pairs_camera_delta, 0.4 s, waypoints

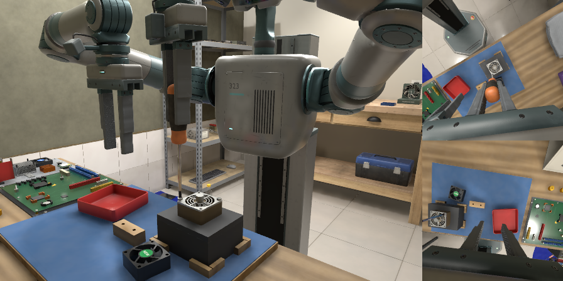R -196 10 645, 0 97 23, -77 -15 62, 50. L -57 -42 518, 0 97 22, 49 20 -85, 29. Base. Camera 340, 0 -97 -23

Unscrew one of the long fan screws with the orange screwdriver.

R: position x=+0 y=+0 z=+0 | L: position x=+1 y=+2 z=-1 rotation rx=+0.1 ry=-59.5 rz=-13.6 grip=-29 | base forward=+0 left=+0 turn_left=+0.0
